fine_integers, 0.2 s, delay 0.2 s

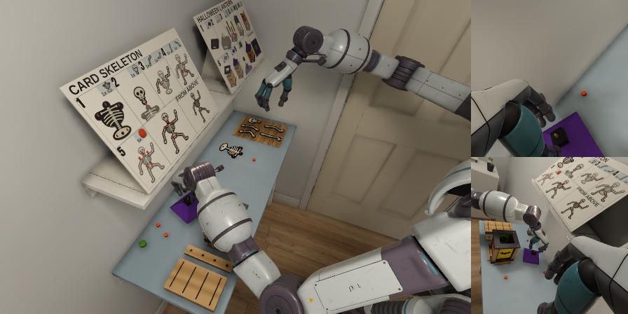R 727 88 423, -1 0 -100, 28 96 0, 45, tips 21 25 153, 30 90 155, 6 91 154. L 786 477 102, 0 1 -100, -99 -15 0, 44, tips 22 -25 153, 34 -90 155, 9 -90 155. Base. Camera 161 769 958, 55 -48 -69, -63 -77 3
72735,8821,42261,-4446,-30992,33,4460,2086,2519,15295,3039,8989,15490,598,9050,15411,78616,47716,10184,-23745,20452,102,4440,2156,-2547,15287,3359,-9012,15520,856,-9040,15472,0,0,0

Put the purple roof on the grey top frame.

72746,8825,42212,-4445,-30990,36,4470,2087,2527,15296,3036,8992,15488,602,9034,15406,78918,47406,7663,-23658,20548,96,4438,2173,-2532,15283,3360,-8987,15473,855,-9034,15477,5,14,1
